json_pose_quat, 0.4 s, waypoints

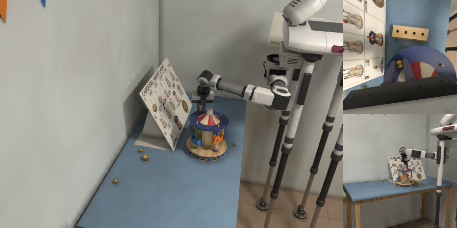R 617 240 1023, 8 -30 -95, -97 -26 0, 19. Base. Camera 436 1800 1912, 18 -84 -51, -97 -23 3
{"arm": {"position": [0.617, 0.240, 1.023], "rotation": [0.094, 0.783, -0.603, 0.124], "gripper": 0.019}, "base": [0.000, 0.000, 0.000]}

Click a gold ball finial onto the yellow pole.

{"arm": {"position": [0.617, 0.240, 1.014], "gripper": 0.000}}
